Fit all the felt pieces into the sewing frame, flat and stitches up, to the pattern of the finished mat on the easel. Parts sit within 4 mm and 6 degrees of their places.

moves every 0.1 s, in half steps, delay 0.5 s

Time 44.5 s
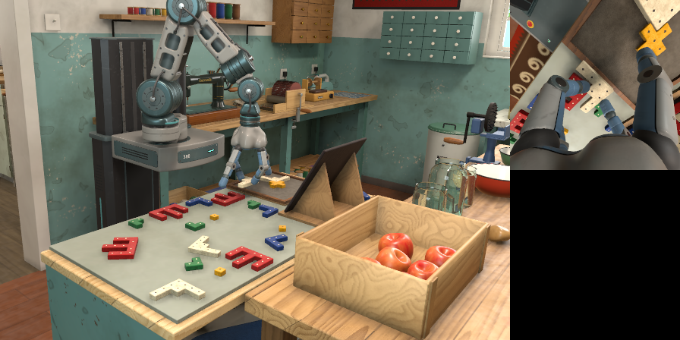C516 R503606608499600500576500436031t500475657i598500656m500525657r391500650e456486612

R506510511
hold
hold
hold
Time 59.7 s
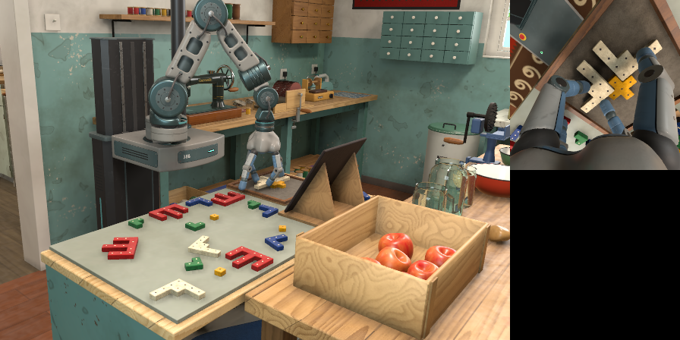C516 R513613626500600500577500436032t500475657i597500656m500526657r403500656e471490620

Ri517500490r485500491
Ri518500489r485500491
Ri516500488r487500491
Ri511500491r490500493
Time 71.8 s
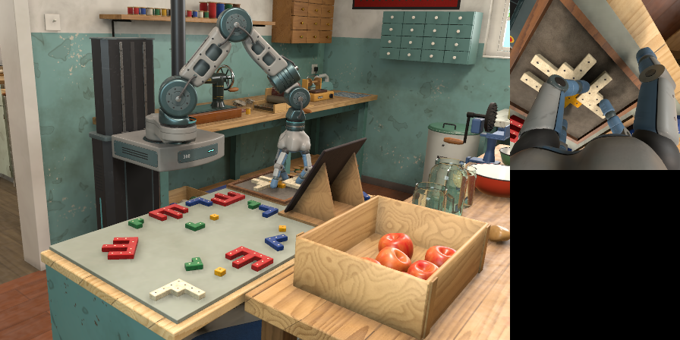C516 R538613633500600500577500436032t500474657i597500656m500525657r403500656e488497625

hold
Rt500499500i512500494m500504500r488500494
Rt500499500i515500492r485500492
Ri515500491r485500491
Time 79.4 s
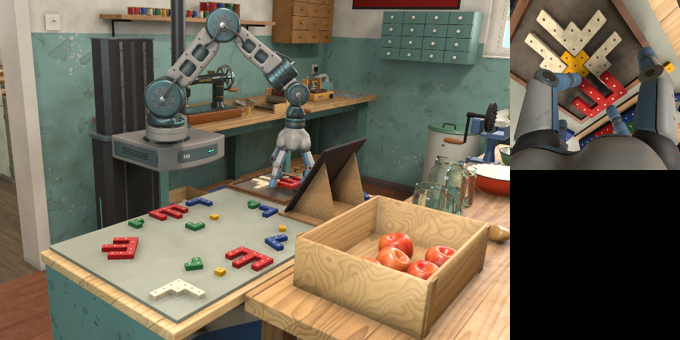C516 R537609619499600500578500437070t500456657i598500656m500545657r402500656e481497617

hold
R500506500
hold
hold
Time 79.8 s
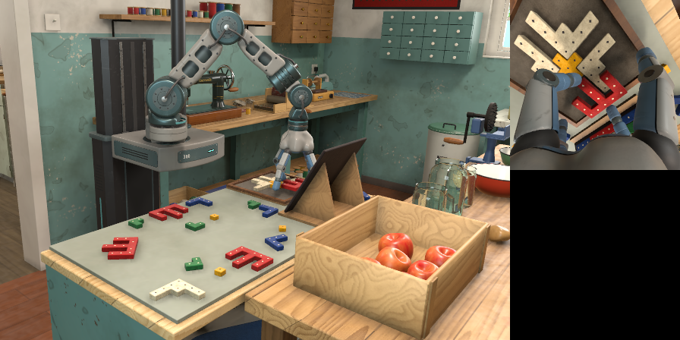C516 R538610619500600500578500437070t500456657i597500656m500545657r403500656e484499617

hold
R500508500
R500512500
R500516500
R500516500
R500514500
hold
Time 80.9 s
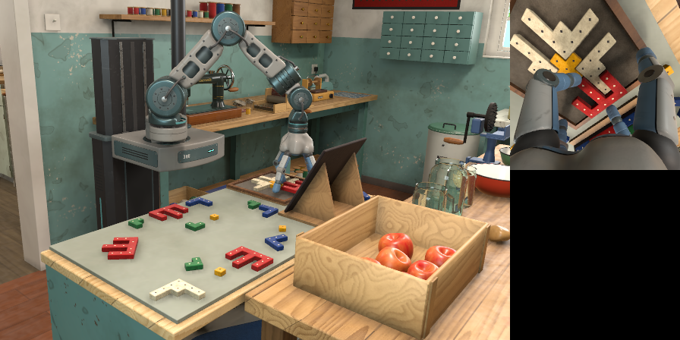C516 R538612619500600500578500437070t500456657i597500656m500545657r403500656e485499617

hold
Rt500503499m500495499
Rt500499500m500499500
Rt500498500m500502500
Rt500496500m500504500
Rt500496500m500504500
hold
Rt500497500
hold
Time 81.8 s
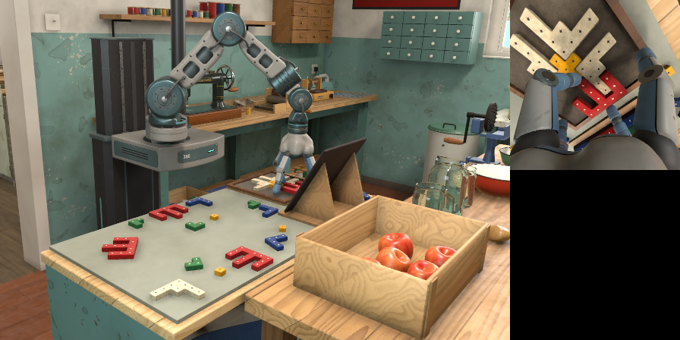C516 R538612619500600500578500437071t500455657i597500656m500545657r403500656e485500617

hold
hold
hold
hold
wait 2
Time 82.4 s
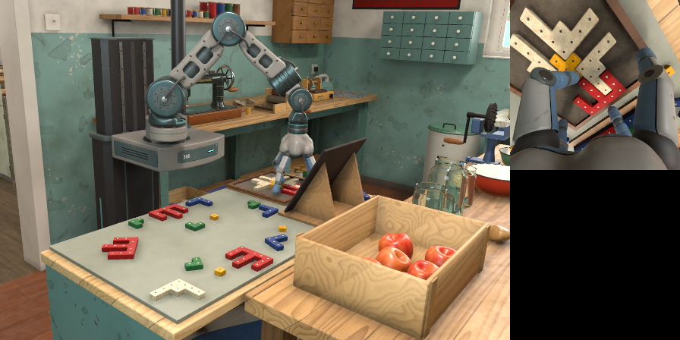C516 R538612619500600500578500437080t500450657i597500656m500549657r403500656e485500617

R500496500t500500501
R496486499t500504501i527500482m500495500r473500482
R479482504
R458484508t500505500m500495500
R437490513t500502500m500499500
R426498515t500505499i501500499m500493499r499500499
R428506515t500501500i501500499m500499500r499500499
R437512513t500504499i499500500m500495499r501500500
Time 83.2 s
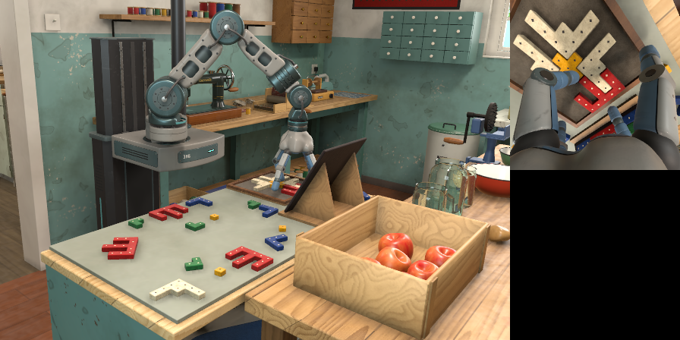C516 R538610619500600500578500437077t500452658i609500650m500548657r391500650e484499617

R455516510t500501500i501500499m500501500r499500499
R473516505
R487514504
hold
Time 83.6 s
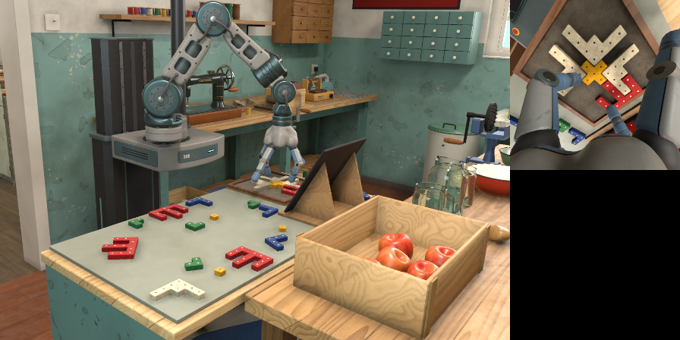C516 R525607622501600500578499437067t500457657i623500639m500543657r377500639e474493618

R500506500
hold
hold
R500516500
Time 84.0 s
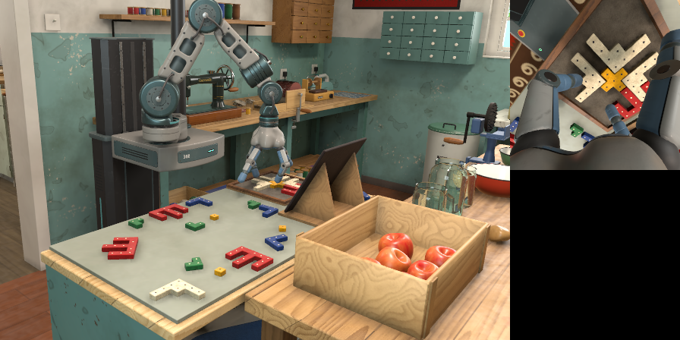C516 R516609624500600500578500437065t500458657i624500638m500542657r376500638e468491619

R500526500e510512502
R500528500e510514502
R500522500
R500516500
R502510500
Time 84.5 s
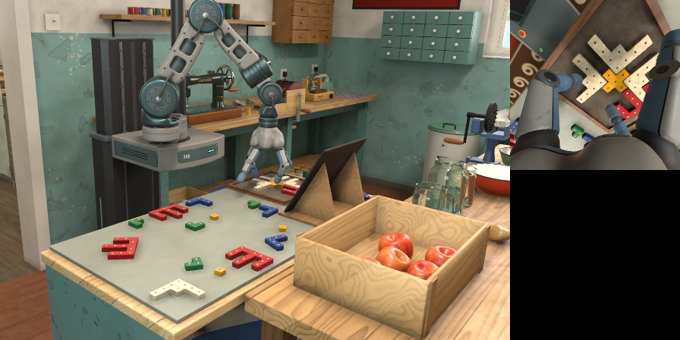C516 R516609624500600500578500437066t500458657i624500638m500543657r376500638e468491619

R503506505
R505504507
hold
hold
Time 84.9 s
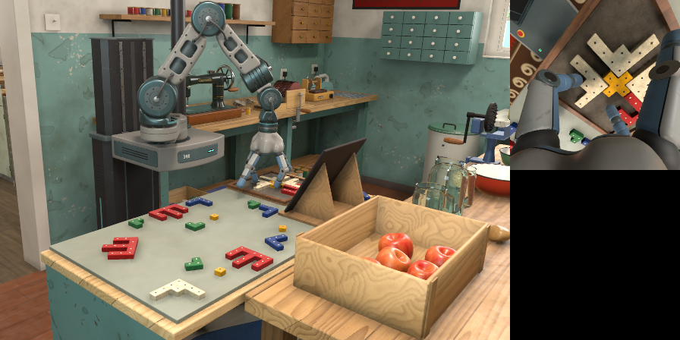C516 R516613624500600500578500437066t500458657i624500638m500543657r376500638e470493619

R496502497
R495498495
R495488495
R498480498
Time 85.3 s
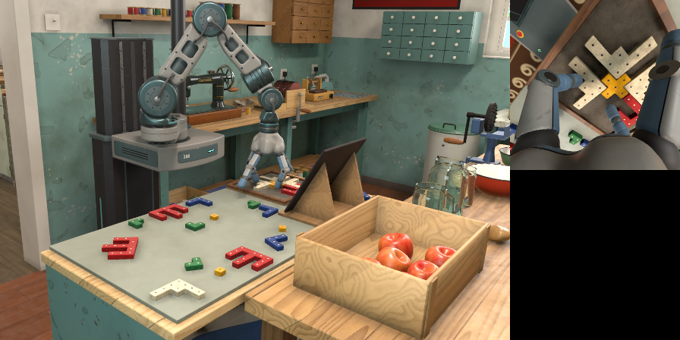C516 R517614625500600500578500437066t500458657i624500638m500543657r376500638e471494619

R500486498
hold
hold
hold
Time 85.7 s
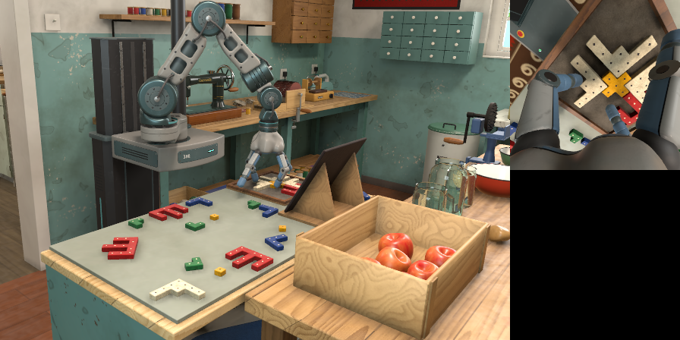C516 R516612624500600500578500437066t500458657i624500638m500543657r376500638e470493619

hold
R481496484t500490500m500509500
R460486464
R437482444500502500500
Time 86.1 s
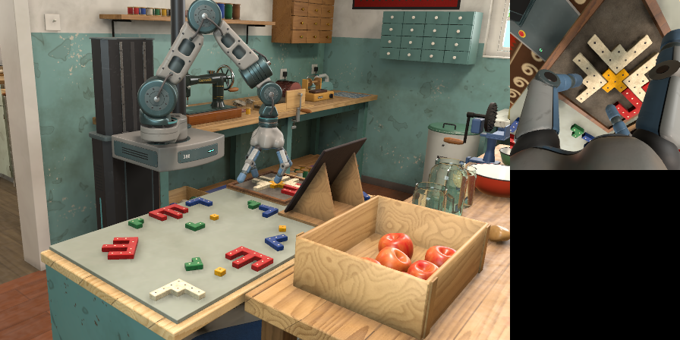C516 R516609624500600500578500437066t500458657i624500638m500543657r376500638e467492619

R425486431
R418492426
R417498423
R417502423
R419504424
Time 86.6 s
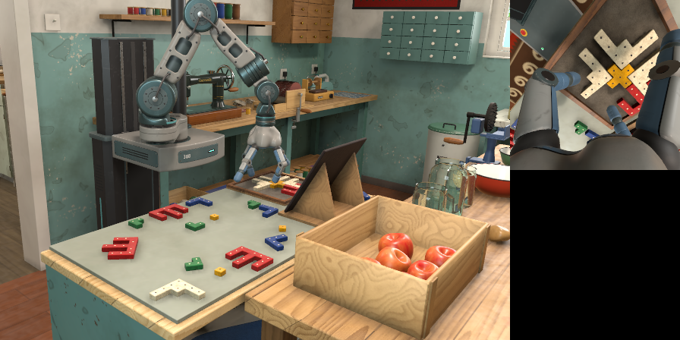C516 R512607621500600500578500437078t500451657i624500638m500548657r376500638e463490617

R417506423
R417506423
R417508423
R419510424
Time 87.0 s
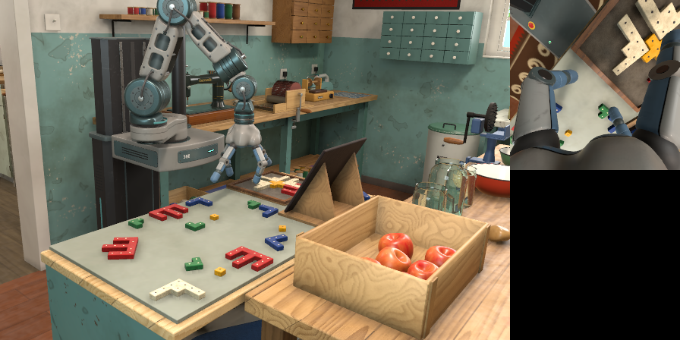C516 R496604606500600500577500437084t500448657i624500638m500551657r376500638e447486612

R419514424
R419518424
R427522432e472512476
R437526444
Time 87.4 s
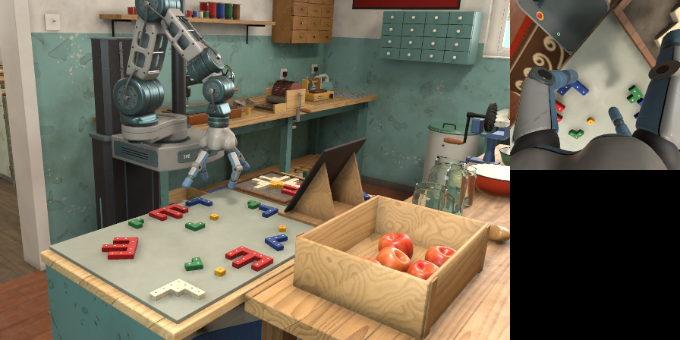C516 R478604590500600500577500437084t500448657i624500638m500551657r376500638e435485610

R454524461
R473520473
R486514485
hold
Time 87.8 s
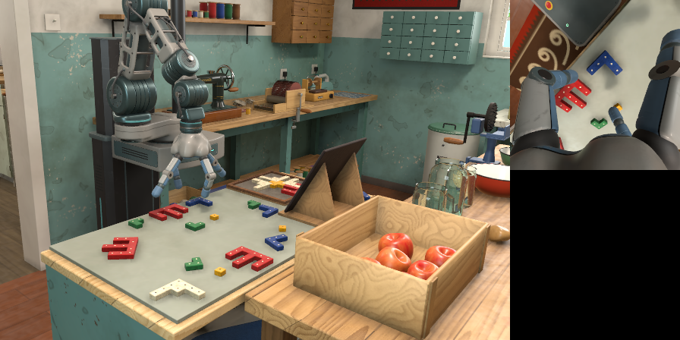C516 R461605574500600500577500437084t500448657i624500638m500551657r376500638e427486606

hold
hold
hold
R503514505500502500500
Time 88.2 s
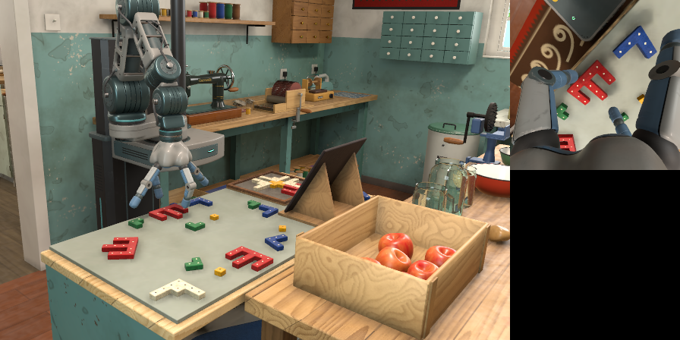C516 R451609565500600500577500437084t500448657i624500638m500551657r376500638e424488601

R505524507
R503532505
R502534500
R500528500
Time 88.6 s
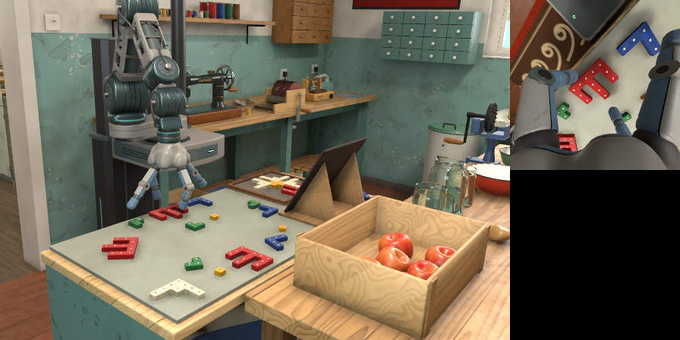C516 R450610564500600500577500436084t500448657i624500638m500551657r376500638e424488601

R500520500
hold
hold
hold
